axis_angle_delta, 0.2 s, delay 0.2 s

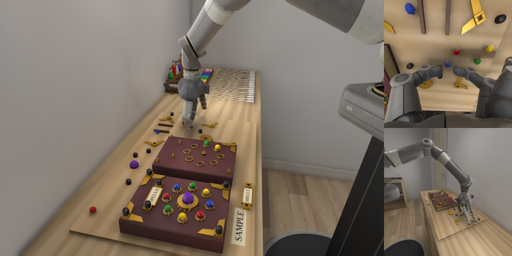R 480 -419 41, 0 0 -100, -45 -89 0, 22, tips 0 -24 158, 30 125 157, 0 21 160, -30 124 157. Base. Camera 707 467 502, -22 -85 -47, -97 24 3

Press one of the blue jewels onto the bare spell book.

position: -0.1 0.0 -1.9; rotation: 0.01 0.01 1.00 0.5; thumb: 0.0 0.0 0.0; index: 0.0 -0.1 0.1; middle: 0.0 0.0 0.0; ring: 0.0 0.0 0.0
base: 0.0 0.0 0.0
